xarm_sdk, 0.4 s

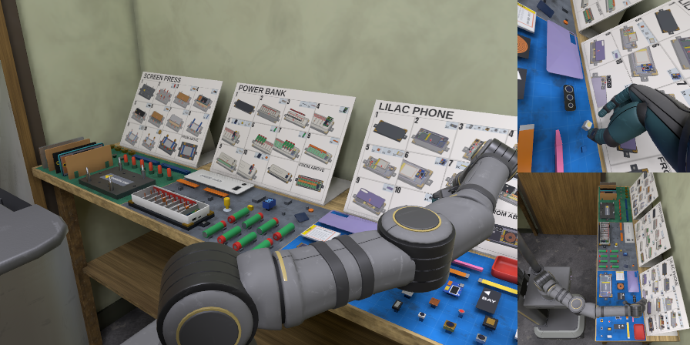R 648 -104 51, 0 0 -100, 72 69 0, 13, tips 13 21 104, 13 57 106, 5 36 62. Base. Camera -202 -282 494, 73 57 -37, 61 -79 -2
arm.set_servo_cartesian([648.0, -103.8, 51.4, -179.8, -0.2, 133.9])
arm.set_gripper_position(139)
arm.move_thumb(12.7, 21.2, 104.3)
arm.move_index(13.0, 57.4, 105.7)
arm.move_middle(4.9, 36.4, 62.1)
base.move(0.0, 0.0, 0.0)

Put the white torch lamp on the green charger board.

arm.set_servo_cartesian([658.4, -99.9, 46.2, -179.8, 0.0, 133.8])
arm.set_gripper_position(145)
arm.move_thumb(12.8, 20.5, 104.4)
arm.move_index(12.9, 57.7, 105.7)
arm.move_middle(4.8, 36.4, 62.1)
base.move(0.0, 0.1, 0.0)
